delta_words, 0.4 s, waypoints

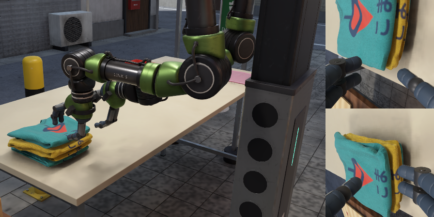R -203 457 1130, -58 76 28, 64 64 -42, 44, tips 0 -31 146, 12 31 146, -12 30 147. L -274 457 1021, -50 76 42, 64 65 -42, 44, tips 0 31 146, 12 -31 147, -12 -30 147. Base. Camera 603, 1 35 94, 100 -4 0

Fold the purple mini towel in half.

R right 16 up 58 near 10 open 1t500500500i500500500m500500500 L right 16 up 58 near 11 open 1t500500500i500500500m500500500 B500500500
